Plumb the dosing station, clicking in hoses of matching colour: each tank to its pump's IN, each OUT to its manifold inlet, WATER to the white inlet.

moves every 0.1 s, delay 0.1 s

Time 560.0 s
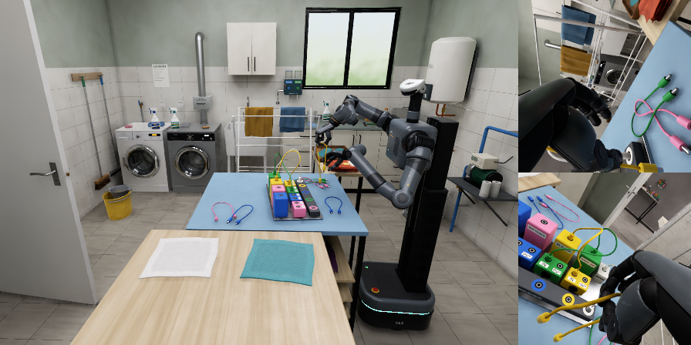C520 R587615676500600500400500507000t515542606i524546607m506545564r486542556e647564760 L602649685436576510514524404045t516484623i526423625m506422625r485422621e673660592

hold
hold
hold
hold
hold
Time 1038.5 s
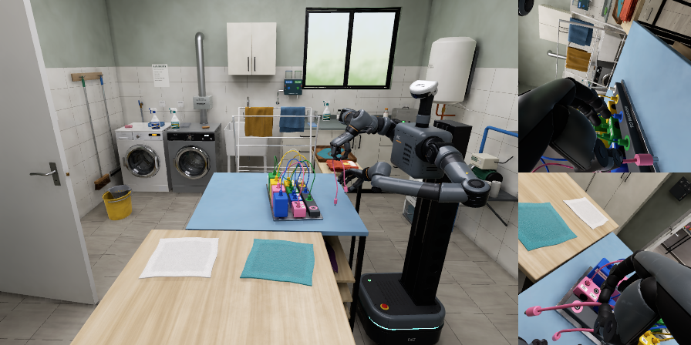C520 R593612598500600499402500481000t518536608i524551609m506545563r486543556e626576695 L606649603438576517502524403045t517484624i526423624m506423624r485423621e703619518

hold
hold
hold
hold
hold
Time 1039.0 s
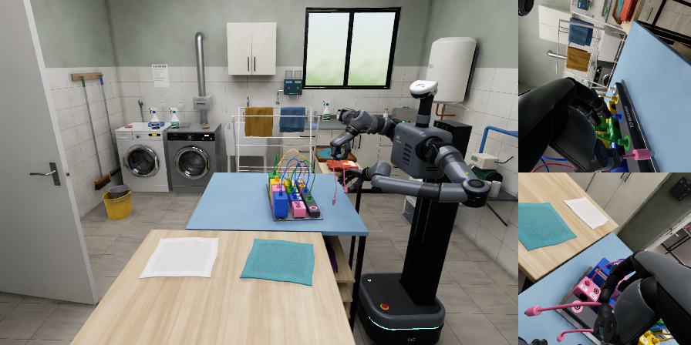C520 R593612598500600499402500481000t518536608i524551609m506545563r486543556e626576695 L606649603438576517502524403045t517484624i526423624m506423624r485423621e703619518

hold
hold
hold
hold
hold
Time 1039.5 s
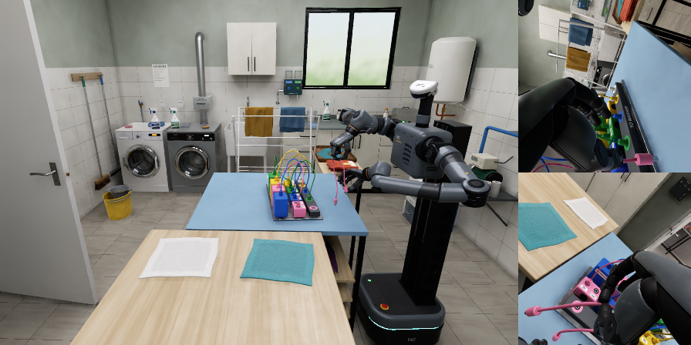C520 R593612598500600499402500481000t518536608i524551609m506545563r486543556e626576695 L606649603438576517502524403045t517484624i526423624m506423624r485423621e703619518

hold
hold
hold
hold
hold
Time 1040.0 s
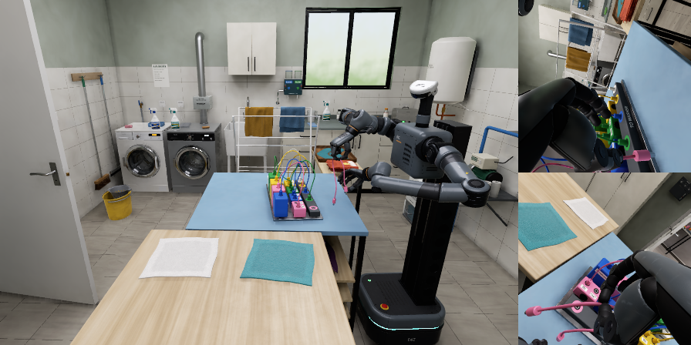C520 R593612598500600499402500481000t518536608i524551609m506545563r486543556e626576695 L606649603438576517502524403045t517484624i526423624m506423624r485423621e703619518

hold
hold
hold
hold
hold
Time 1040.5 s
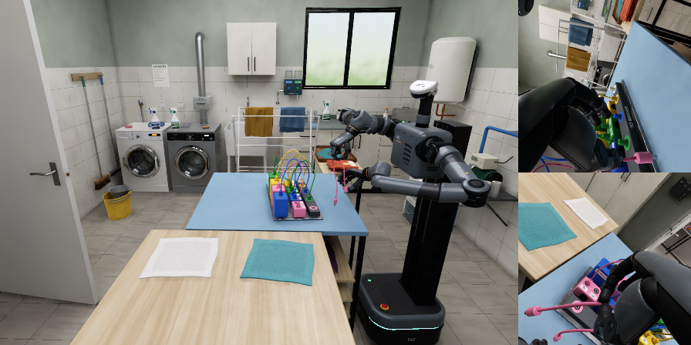C520 R593612598500600499402500481000t518536608i524551609m506545563r486543556e626576695 L606649603438576517502524403045t517484624i526423624m506423624r485423621e703619518

hold
hold
hold
hold
hold
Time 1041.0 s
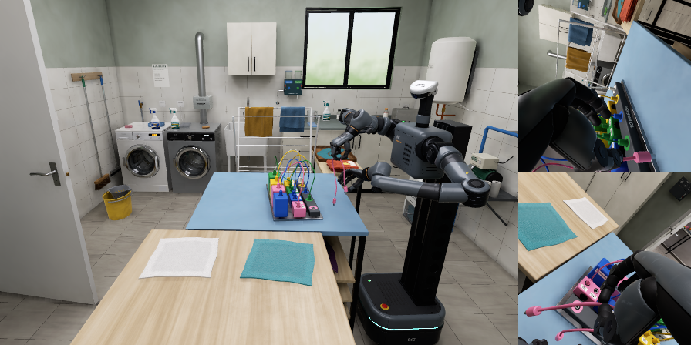C520 R593612598500600499402500481000t518536608i524551609m506545563r486543556e626576695 L606649603438576517502524403045t517484624i526423624m506423624r485423621e703619518

hold
hold
hold
hold
hold
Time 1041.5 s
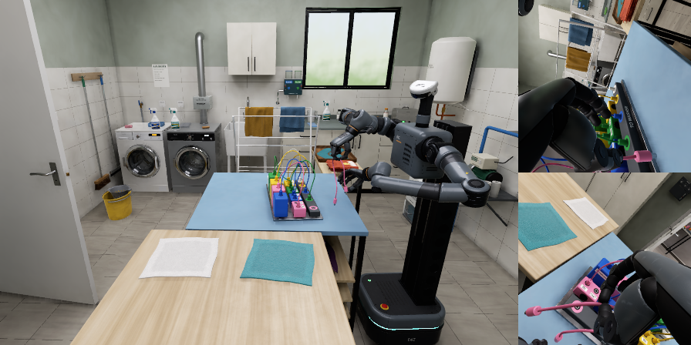C520 R593612598500600499402500481000t518536608i524551609m506545563r486543556e626576695 L606649603438576517502524403045t517484624i526423624m506423624r485423621e703619518

hold
hold
hold
hold
hold
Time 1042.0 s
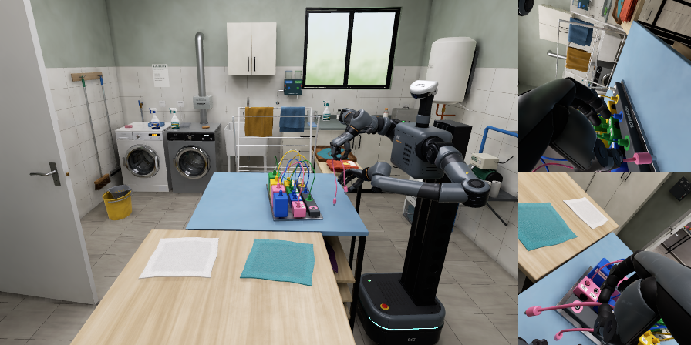C520 R593612598500600499402500481000t518536608i524551609m506545563r486543556e626576695 L606649603438576517502524403045t517484624i526423624m506423624r485423621e703619518

hold
hold
hold
hold
hold
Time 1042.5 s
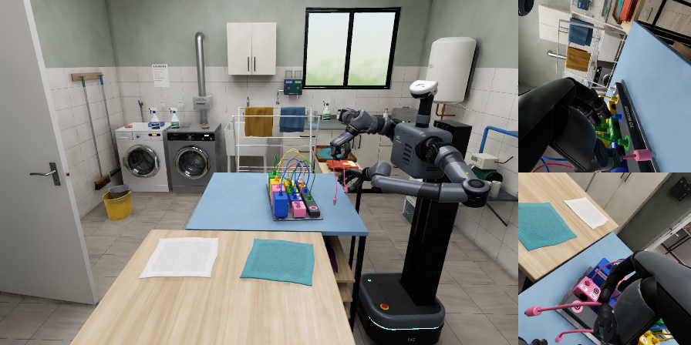C520 R593612598500600499402500481000t518536608i524551609m506545563r486543556e626576695 L606649603438576517502524403045t517484624i526423624m506423624r485423621e703619518

hold
hold
hold
hold
hold
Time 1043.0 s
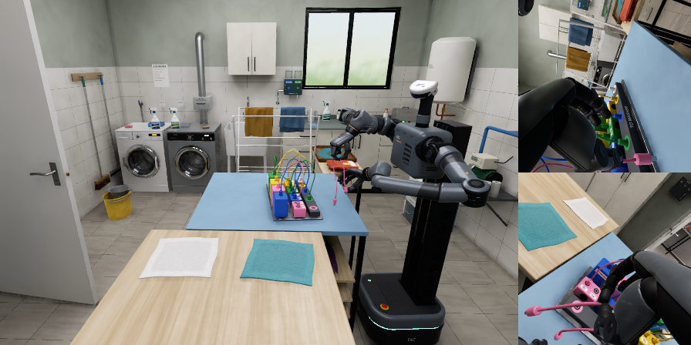C520 R593612598500600499402500481000t518536608i524551609m506545563r486543556e626576695 L606649603438576517502524403045t517484624i526423624m506423624r485423621e703619518

L499515496500500506500
L497529491500500510500
L493529491500499509500
L488521493499499507500t500497500i500502500m500503500r500503500
L483513496t500495500i500501500m500501500
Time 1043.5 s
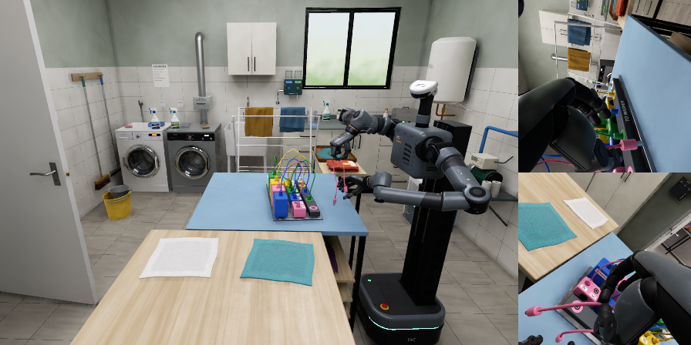C520 R594612598500600499402500481000t518536608i524551609m506545563r486543556e626576695 L605658600430569518500524403045t517484624i526423624m506423624r485423621e708629521

L481507498t500489499i500505500m500503500r500505500
L483502499t500496500m500504500
L489500499t500497500i500504500m500505500r500505500
L495499499i500504500m500505500
Lt500495499m500501500
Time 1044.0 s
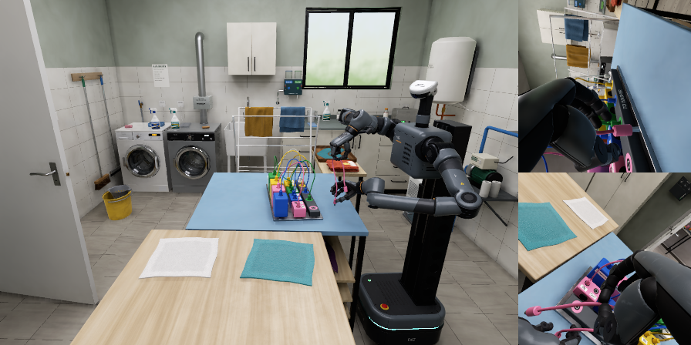C520 R593612598500600499402500481000t518536608i524551609m506545563r486543556e626576695 L596662599428567517499523403032t517476623i526428624m506428624r485428621e703634524

Lt501485497i499508499m500503499
Lt499500500i500500501m500501500
Lt500494498i500505499m500504499
Lt499508502i500498501m500500501
Lt500506501
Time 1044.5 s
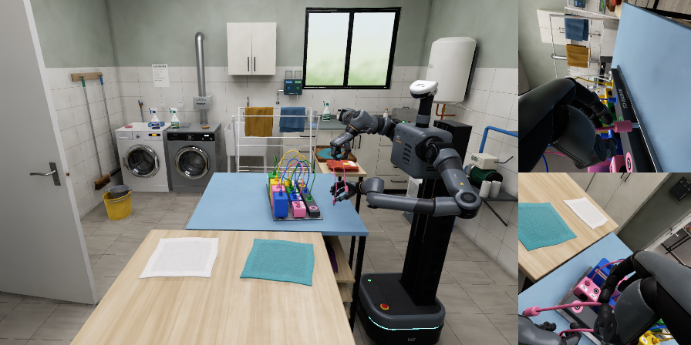C520 R593612598500600499402500481000t518536608i524551609m506545563r486543556e626576695 L596661599428567517499523403021t517470622i525433625m506431624r485431621e703634524

hold
hold
hold
hold
hold
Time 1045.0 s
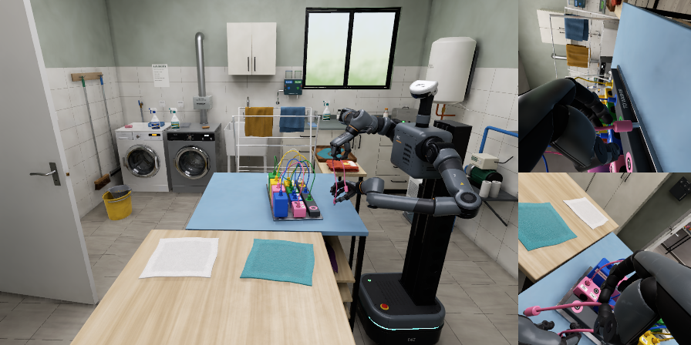C520 R593612598500600499402500481000t518536608i524551609m506545563r486543556e626576695 L596661599428567517499523403028t517476623i525432625m506431625r485431621e703634524

hold
hold
hold
hold
hold
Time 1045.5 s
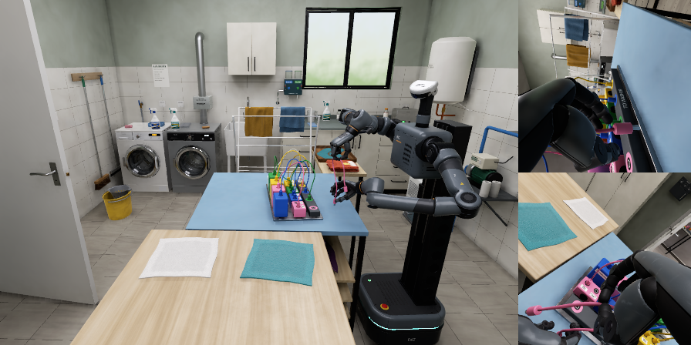C520 R593612598500600499402500481000t518536608i524551609m506545563r486543556e626576695 L596661599428567517499523403028t517476623i525432625m506431625r485431621e703634524

hold
hold
hold
hold
hold
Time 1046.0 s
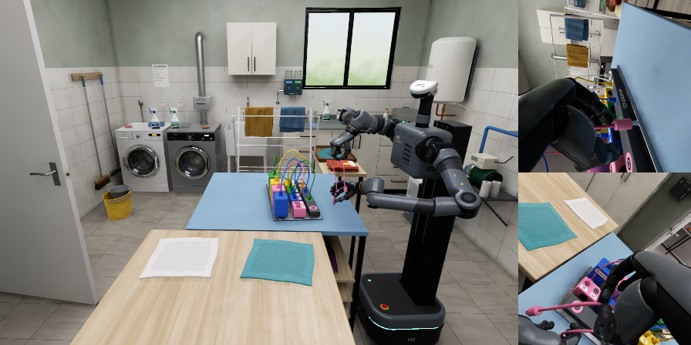C520 R593612598500600499402500481000t518536608i524551609m506545563r486543556e626576695 L596661599428567517499523403028t517476623i525432625m506431625r485431621e703634524

hold
hold
hold
hold
hold
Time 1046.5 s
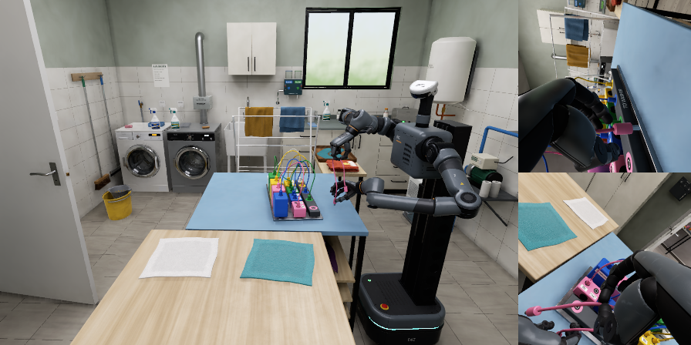C520 R593612598500600499402500481000t518536608i524551609m506545563r486543556e626576695 L596661599428567517499523403028t517476623i525432625m506431625r485431621e703634524

hold
hold
hold
Lt500499500m500501499r500501500
L501501502
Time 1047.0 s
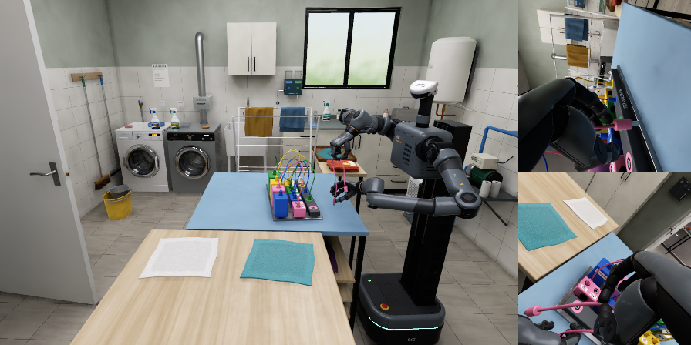C520 R593612598500600499402500481000t518536608i524551609m506545563r486543556e626576695 L596661599428567517499523403028t517476623i525432625m506431625r485431621e703634524

L501501504t500497500i500505499m500503500r500503500
L500501503t500496500i499507499m500504500r500505500
Lt500496500m500504500
Lt500496500i500504500m500505500r500505500
Lt500497500i500504500m500504500r500505500
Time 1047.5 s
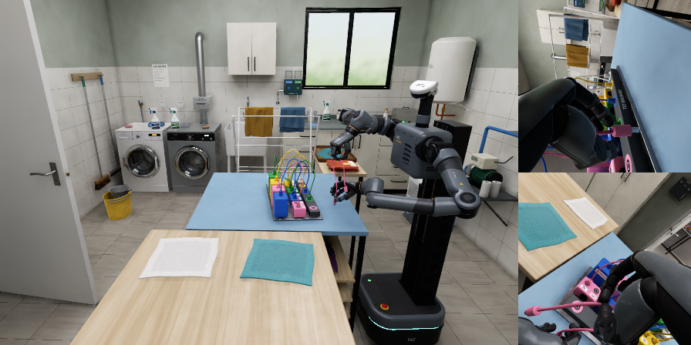C520 R593612598500600499402500481000t518536608i524551609m506545563r486543556e626576695 L596662600428567517499523403019t517472623i525438624m506435624r486435621e702634524

Lt500497500i500504500m500504500r500505500
Lt500496500i500504500m500505500r500505500
Lt500496500i500504500r500505500
Lt500496500i500504500m500505500r500505500
Lt500496500i500505500m500505500r500505500
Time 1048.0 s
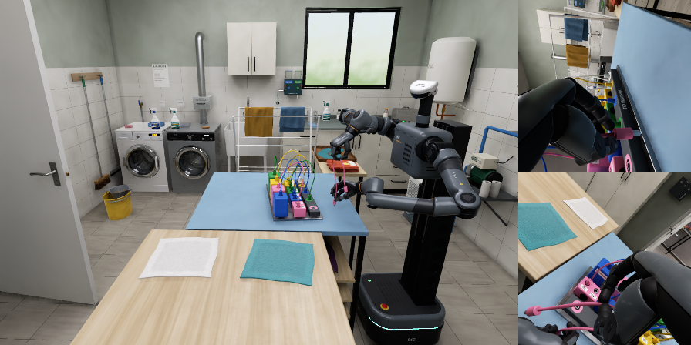C520 R593612598500600499402500481000t518536608i524551609m506545563r486543556e626576695 L596662599428567517499523403007t517467623i524443624m506442624r487443621e702634524

Lt500496500i500505500m500505500r500505500
Lt500496500i500505500m500505500r500505500
Lt500495500i500499500m500505500r500505500
Lt500493499m500506499
Lt500492499m500505499
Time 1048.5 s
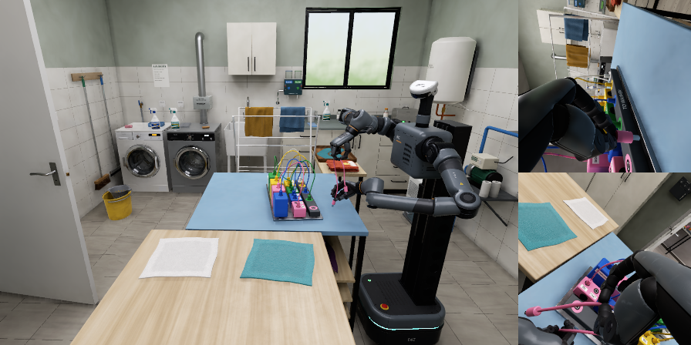C520 R593612598500600499402500481000t518536608i524551609m506545563r486543556e626576695 L596662599428567517499523403000t517464624i524448625m506448625r487450621e702634524

Lt500492499
Lt501490497i499506498m500504498
Lt502483494i499511497m500507497
Lt503477490i499514495m500509495
Lt502483494i499510497m500508497
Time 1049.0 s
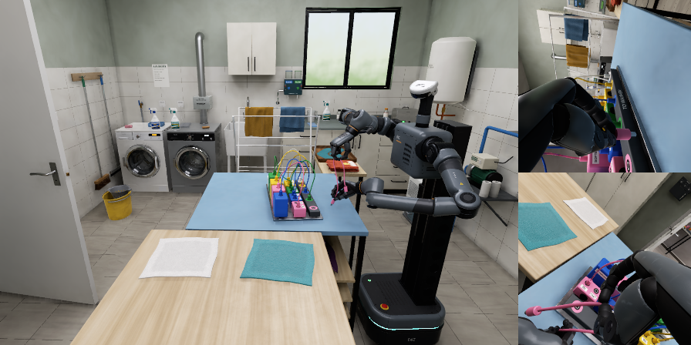C520 R593612598500600499402500481000t518536608i524551609m506545563r486543556e626576695 L596662599428567517499523403000t517461624i524448625m506449626r487452621e702634524

Lt501489496i500506498m500505497
Lt501492497i500504498m500504498
Lt501491497
hold
hold
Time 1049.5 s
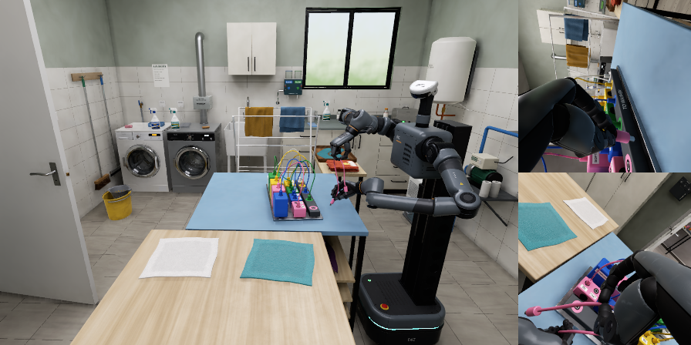C520 R593612598500600499402500481000t518536608i524551609m506545563r486543556e626576695 L596662599428567517499523403000t516461624i524449624m506451625r487452621e702634524

R498497500 L498495501500500499500
R495494500501500501500t500508497 L493491503500500497500
R486492499500500502500t500507497i499493496 L483486506499501492500e470489498
R477492499500500503500 L472482508499501488500
R468496499500500503500e501497494 L462482508499500487500
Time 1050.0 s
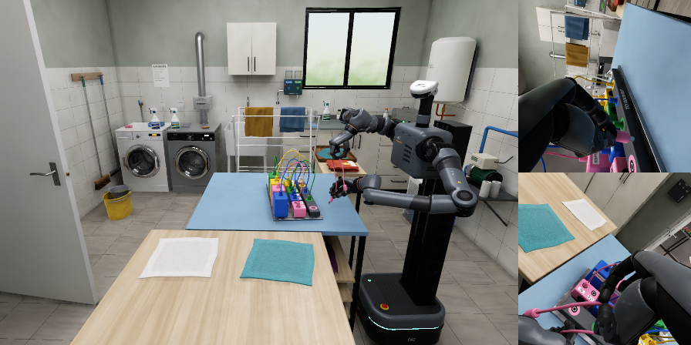C520 R591610597498600500402498481000t518536608i524551609m506545563r486543556e627575694 L593659601432572517500523403000t516461624i524449624m506451625r487452621e695631523

R463500497500500504500 L457486508499500487500
R461504495500500504500 L455491506499500490500
R459507492499500504500t500509496i499492495 L453494504499500494500
R457507493499500505500t500510495i499491494 L453497502
R456506496500500505500t501511494i499490493 L454499501500499500500
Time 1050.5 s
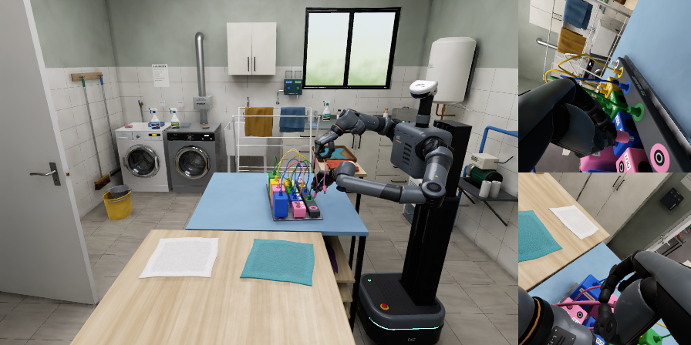C520 R570611595492600500402493481000t518536608i524551610m506545563r486543556e627576687 L570653604448584515504520402000t516461624i524449624m506451625r487452621e668626531

R459505499500500504500t501512494i499489492e503505482 L458501500
R465505500499500504500t501513493i499488491 L464503500
R476504500i499488492 L476505500
R487505500500500502500 L487504500
R495503500t501511494i499490493 L495502500
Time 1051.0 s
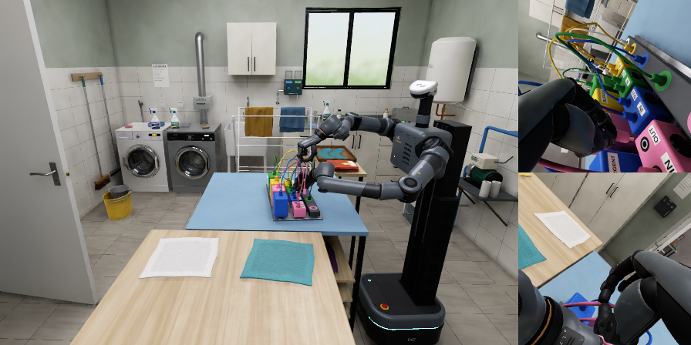C520 R550614594486599500403486481000t518536608i524551609m506545563r486543556e628580678 L549654604449585515505520402000t516461624i524449624m506451625r487452621e652626544

Rt500508496i499493495
Rt500506497i500494496
L501500500500500500500
L500500500
hold
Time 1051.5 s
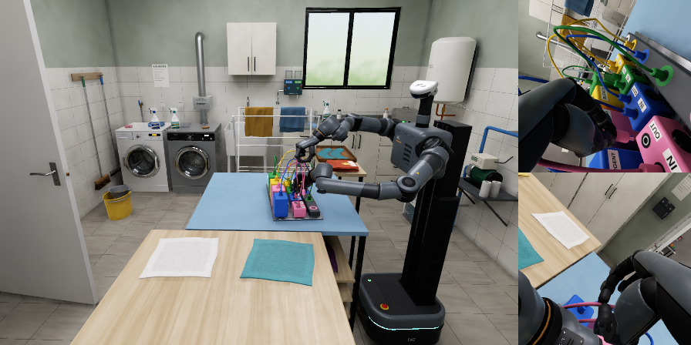C520 R549614594485599500403485481000t518536608i524551609m506545563r486543556e628581677 L548655604448584515505520402000t516461624i524449624m506451625r487452621e651626545

hold
hold
hold
hold
hold
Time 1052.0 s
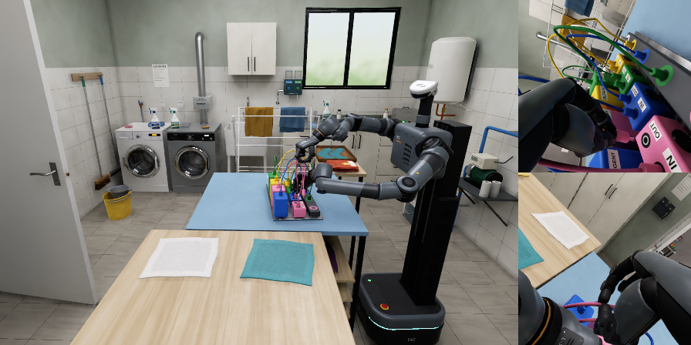C520 R549614594485599500403485481000t518536608i524551609m506545563r486543556e628581677 L548655604449584515505520402000t516461624i524449624m506451625r487452621e651626545

hold
hold
L502502499
L504505498
L505507497
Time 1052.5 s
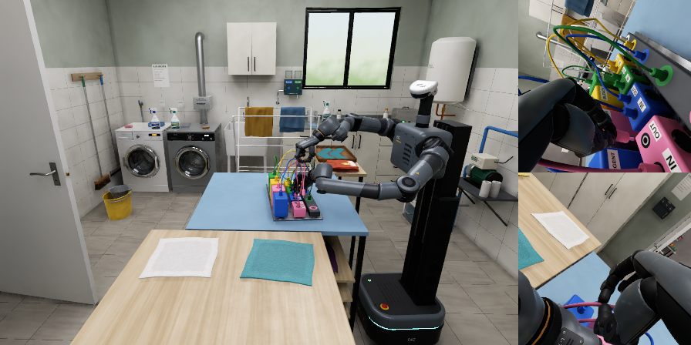C520 R549614594485599500403485481000t518536608i524551609m506545563r486543556e628581677 L548656604449584515505520402000t516461624i524449624m506451625r487452621e652626545

L504507497
L503506499
L501504500
L500504501
L500505501
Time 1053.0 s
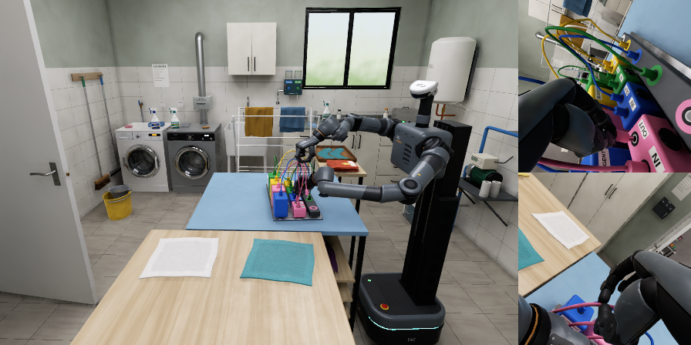C520 R549614594485599500403485481000t518536608i524551609m506545563r486543556e628581677 L549659602448584515505520402000t516461624i524449624m506451625r487452621e654628544

L497505501
L495506501
L495507501
hold
hold
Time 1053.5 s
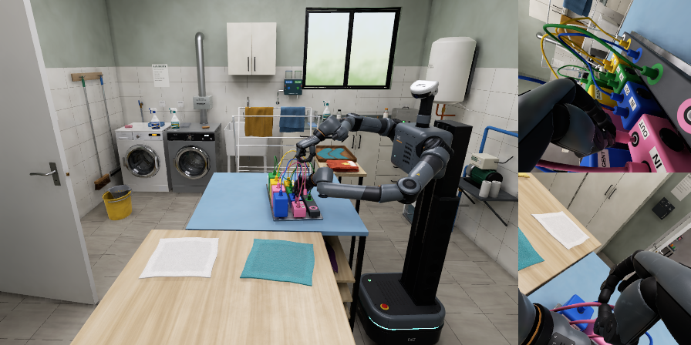C520 R550614594485599500403485481000t518536608i524551609m506545563r486543556e628581677 L548659603448584515505521402000t516461624i524449624m506451625r487452621e653628545

hold
hold
hold
hold
hold
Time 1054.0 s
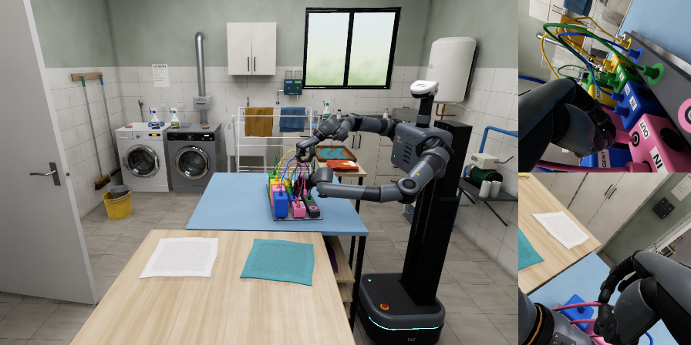C520 R549614594485599500403485481000t518536608i524551609m506545563r486543556e628581677 L548659603448584515505521402000t516461624i524449624m506451625r487452621e652628545

hold
hold
hold
hold
hold
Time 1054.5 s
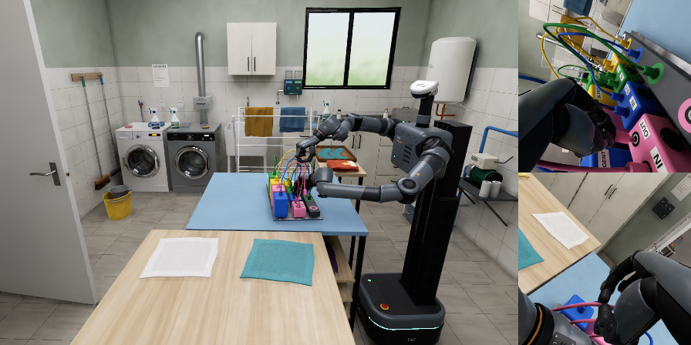C520 R549614594485599500403485481000t518536608i524551609m506545563r486543556e628581677 L548659603448584515505521402000t516461624i524449624m506451625r487452621e652629545

hold
hold
hold
hold
hold
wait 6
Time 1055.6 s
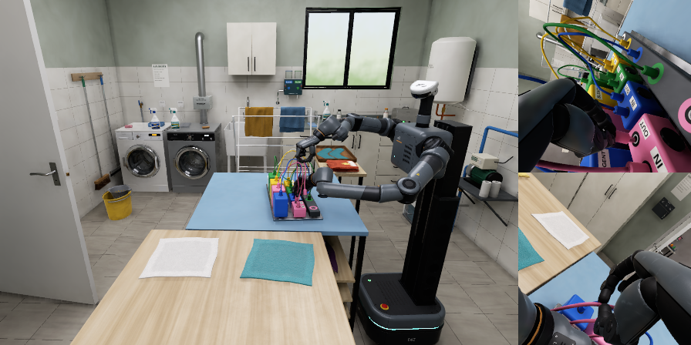C520 R549614594485599500403485481000t518536608i524551609m506545563r486543556e628581677 L548659603448584515505521402000t516461624i524449624m506451625r487452621e652628545

hold
hold
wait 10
L500502499
L502497498
L503497499
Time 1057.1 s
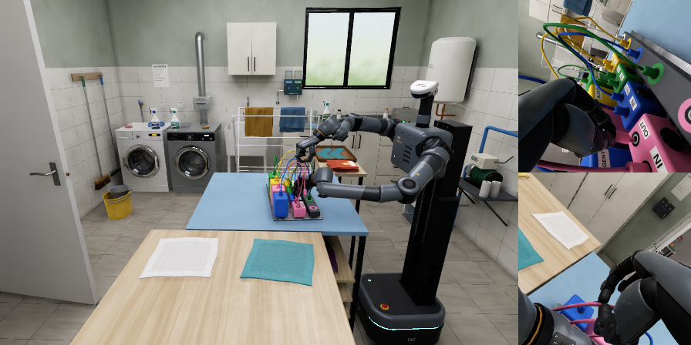C520 R549614594485599500403485481000t518536608i524551609m506545563r486543556e628581677 L548659603448584515505520402000t516461624i524449624m506451625r487452621e653628545

L503497499
L504498499
L504498499
L502500500
L500503500
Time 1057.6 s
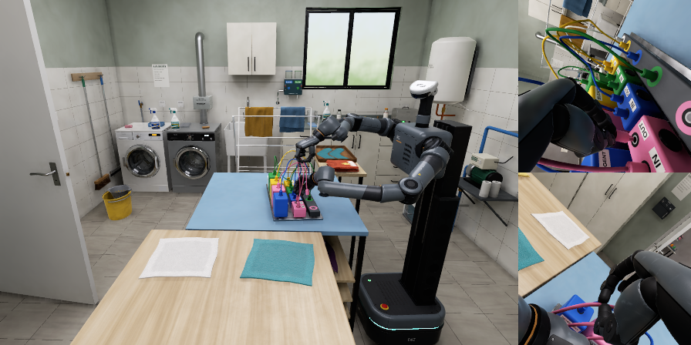C520 R549614594485599500403485481000t518536608i524551609m506545563r486543556e628581677 L550658602448584515505520402000t516461624i524449624m506451625r487452621e654628543

L500505500
L499505500
L497505502
L495504503
hold
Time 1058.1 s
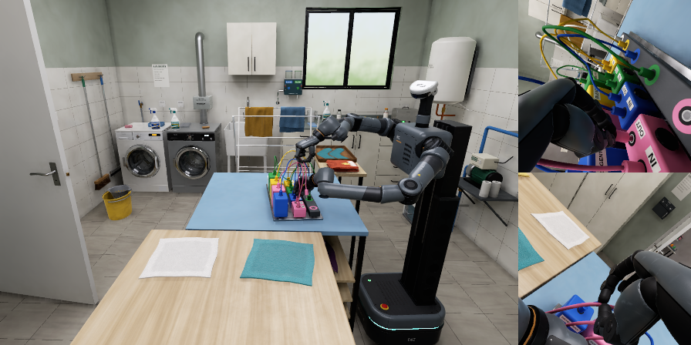C520 R549614594485599500403485481000t518536608i524551609m506545563r486543556e628581677 L550660603448584515505520402000t516461624i524449624m506451625r487452621e654629544

L498504500
hold
hold
hold
hold
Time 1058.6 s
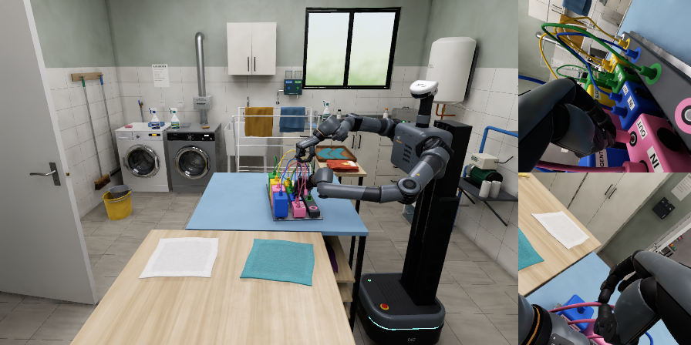C520 R549614594485599500403485481000t518536608i524551609m506545563r486543556e628581677 L549660603448584515505520402000t516461624i524449624m506451625r487452621e653629545

hold
L499504500
L498508499
L497513498499500499500
L497516497
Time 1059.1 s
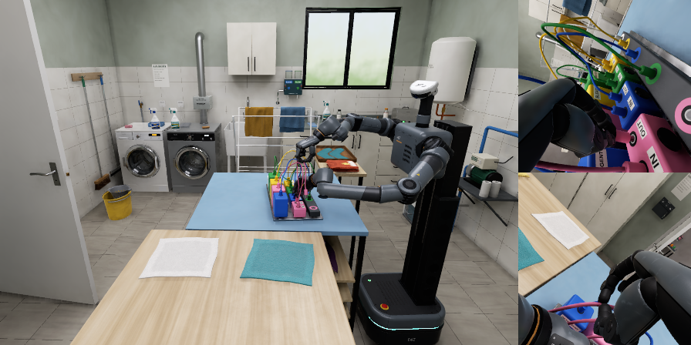C520 R549614594485599500403485481000t518536608i524551609m506545563r486543556e628581677 L549660603448584515505521402000t516461624i524449624m506451625r487452621e653629545

L497517497498500498500
L497521497
L497524496498500498500
L497524496
L496524495498500497500
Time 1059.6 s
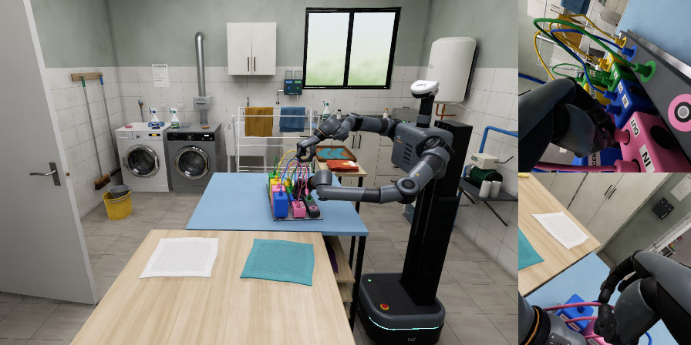C520 R550614594485599500403485481000t518536608i524551609m506545563r486543556e628581677 L548663603449585515504520402000t515460624i524446625m506451625r487452621e652630547

L496525495
Li499507498
hold
hold
hold
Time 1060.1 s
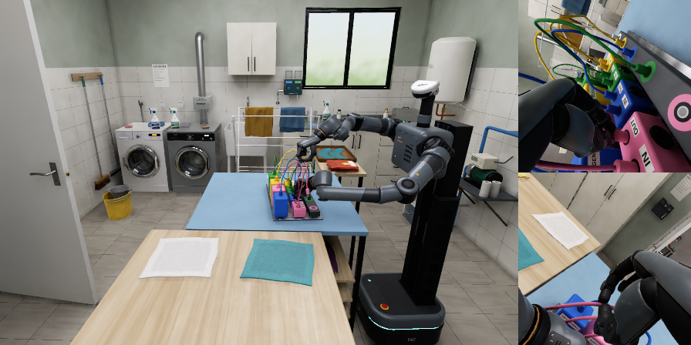C520 R550613594484599500403485481000t518536608i524551609m506545563r486543556e628581677 L548663603449585516504521402000t515460624i524446625m506451625r487452621e652630547

L497518497498500499500t502493498i500505498m500502499r500498500
L498510498499500500500t502502500i500497500m500494500r499491501
L499503499500500499500t502511500i501487500m500484500r499486501
L500497500t502515500i501484500m500484500r499484500
L500495502i501486499m500482500r499491499
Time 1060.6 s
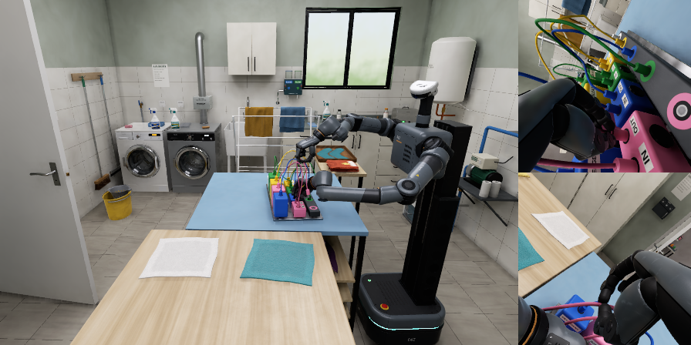C520 R549614593485599500403485481000t518536608i524551609m506545563r486543556e628581677 L548663602450585516504521402007t517465624i525440625m506443624r486442622e653630546

R501499502 L501495503i501493499m500488500r499492499
L503496502i500499500m500496500
L505497501i500502500m500501500
L510498499i500502500m500503500r500499500
R500500499 L516496498
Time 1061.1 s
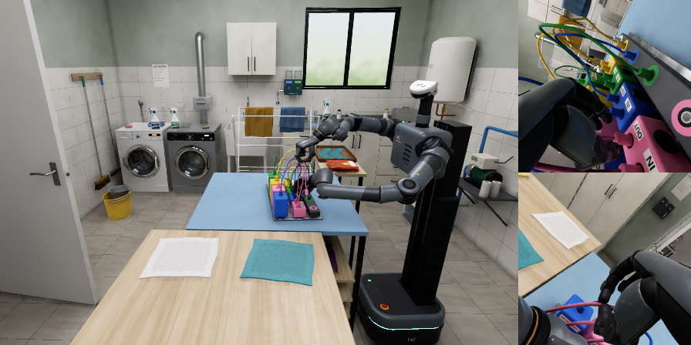C520 R549614594485599500403485481000t518536608i524551609m506545563r486543556e628581677 L550661604450585516504520402027t517475624i525431625m506431624r485432621e653629545

R502500499500499500500 L523494499e517504485
R503499499500497500500 L527493501
R505499500500495500500 L523495501
R507500501500493499500 L519497500
R508502500501490498500 L526500500
